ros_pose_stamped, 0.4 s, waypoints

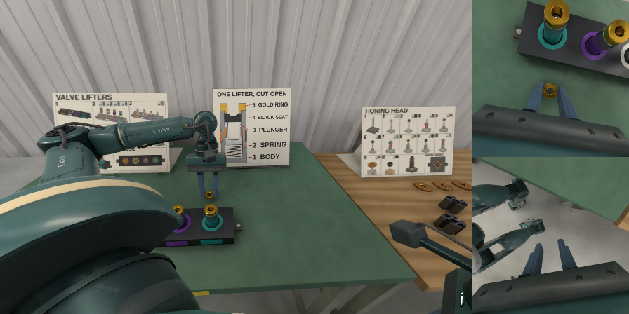R 290 -100 66, 0 1 -100, 99 -17 0, 30. L 298 351 30, -24 -24 -94, -70 71 0, 28. Base. Head 42 33. Camera 96 60 384, 62 56 -55, 67 -74 0
right_pose: {position: {x: 0.2895, y: -0.0996, z: 0.0656}, orientation: {x: -0.765, y: -0.644, z: -0.004, w: 0.003}}
right_gripper: {position: 0.0299}
left_pose: {position: {x: 0.2976, y: 0.3506, z: 0.0304}, orientation: {x: 0.375, y: -0.911, z: 0.065, w: 0.161}}
left_gripper: {position: 0.0282}
base: {forward: 0.0000, left: 0.0000, turn_left: 0.000}
head: {pan: 0.731, tilt: 0.576}

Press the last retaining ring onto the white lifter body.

right_pose: {position: {x: 0.2892, y: -0.0998, z: 0.0657}, orientation: {x: -0.765, y: -0.644, z: -0.004, w: 0.002}}
left_pose: {position: {x: 0.1808, y: 0.3860, z: 0.0907}, orientation: {x: 0.375, y: -0.911, z: 0.066, w: 0.161}}
left_gripper: {position: 0.0000}
base: {forward: -0.0001, left: -0.0001, turn_left: 0.000}
